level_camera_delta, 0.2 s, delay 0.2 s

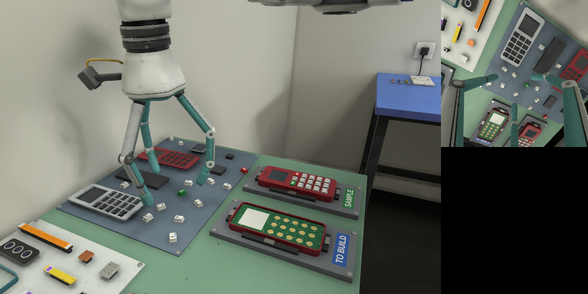R -85 249 401, 4 100 4, 44 -6 90, 86, tips 0 -49 200, 43 24 199, -43 24 200. Base. Camera 1105, 0 43 90, 100 1 0

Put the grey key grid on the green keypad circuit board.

R416521512495500504501t500500500i500500500m500500500 B500500500
